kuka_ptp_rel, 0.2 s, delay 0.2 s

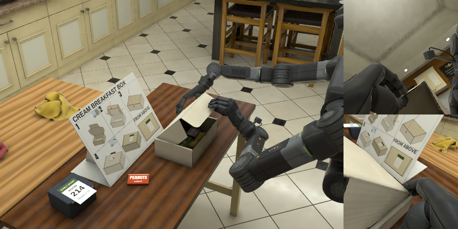R joints 62 24 -50 51 87 -60 -12, 627 -124 74, -23 41 -88, 87 49 0, 96, tips 15 -12 123, 20 107 124, 4 106 125, -13 107 122, -28 103 103. L joints 47 7 -91 86 -79 -88 101, 506 -64 189, 100 0 -7, -7 1 -100, 1, tips 15 -37 123, 21 -52 124, 3 -54 125, -12 -52 121, -27 -60 109. Torso joints 292. Base. Camera 29 1181 969, 40 -75 -53, -88 -47 -1

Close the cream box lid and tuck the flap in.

R: PTP_REL {A1 0.26, A2 -0.18, A3 0.07, A4 -0.51, A5 0.07, A6 -0.16, A7 -0.27}
R: GRIP(87.7)
L: PTP_REL {A1 -0.69, A2 0.38, A3 1.19, A4 2.48, A5 3.53, A6 1.31, A7 -2.32}
L: GRIP(2.7)
L: SET_thumb({thumb_x -0.9, thumb_y 8.0, thumb_z 2.0})
L: SET_index({index_x -0.2, index_y -4.1, index_z 0.9})
L: SET_middle({middle_x -0.8, middle_y -5.0, middle_z 1.0})
L: SET_ring({ring_x 0.0, ring_y -2.0, ring_z 0.0})
L: SET_little({little_x 0.0, little_y -2.0, little_z 0.0})
